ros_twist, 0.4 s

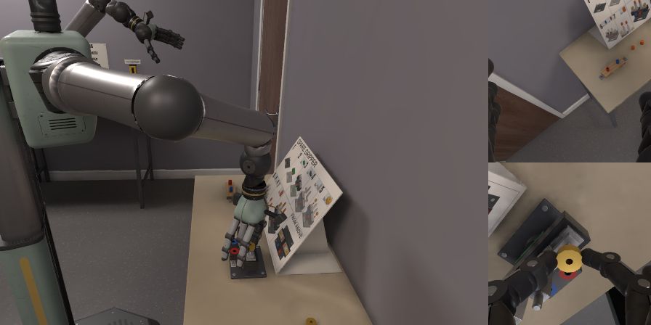R 428 -439 117, -2 -2 -100, -90 -44 3, 19, tips 0 -19 145, 23 79 145, 0 17 146, -23 78 145. L 449 308 528, 61 -56 -57, -79 -48 -38, 126, tips 0 76 145, 23 -74 147, 0 -74 147, -23 -74 147. Camera 77 -1025 657, 44 80 -41, 88 -47 3

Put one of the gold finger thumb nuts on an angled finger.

right_twist: {linear: {x: 0.004, y: -0.001, z: -0.011}, angular: {x: 0.02, y: 0.01, z: 0.00}}
right_gripper: {position: 0.004}
right_thumb: {thumb_x: 0.000, thumb_y: 0.000, thumb_z: 0.000}
right_index: {index_x: 0.000, index_y: 0.000, index_z: 0.000}
right_middle: {middle_x: 0.000, middle_y: 0.000, middle_z: 0.000}
right_ring: {ring_x: 0.000, ring_y: 0.000, ring_z: 0.000}
left_twist: {linear: {x: 0.000, y: 0.000, z: 0.000}, angular: {x: 0.00, y: 0.00, z: 0.00}}
left_gripper: {position: 0.126}
left_thumb: {thumb_x: 0.000, thumb_y: 0.000, thumb_z: 0.000}
left_index: {index_x: 0.000, index_y: 0.000, index_z: 0.000}
left_middle: {middle_x: 0.000, middle_y: 0.000, middle_z: 0.000}
left_ring: {ring_x: 0.000, ring_y: 0.000, ring_z: 0.000}
